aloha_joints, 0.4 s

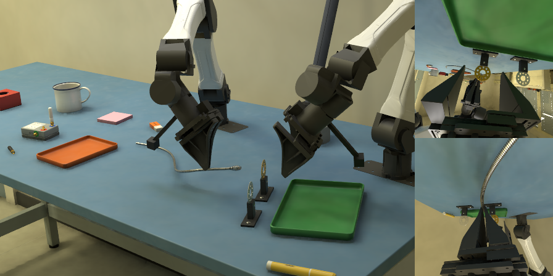R joints 36 32 81 50 53 -76, 401 29 62, -16 63 -76, -90 -41 -15, 4. L joints 8 -25 143 28 56 -42, 303 195 71, 38 -62 -69, 87 50 3, 75. Camera 1336 1107 634, -62 -71 -34, -74 67 -6
[0.134, -0.428, 2.494, 0.490, 0.972, -0.741, 1.00, 0.622, 0.559, 1.407, 0.874, 0.928, -1.325, 0.06]

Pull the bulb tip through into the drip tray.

[0.139, -0.431, 2.499, 0.472, 0.984, -0.758, 1.00, 0.630, 0.559, 1.407, 0.874, 0.928, -1.325, 0.00]
